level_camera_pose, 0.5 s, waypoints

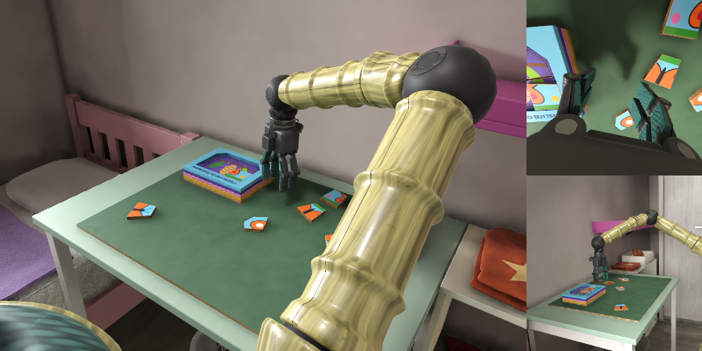R 53 538 953, -1 100 -3, 55 -1 -83, 68. Camera 619, 1 49 87, 100 -2 0
R513635488499600497555499417068

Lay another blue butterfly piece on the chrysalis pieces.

R528636479499600499452498412068
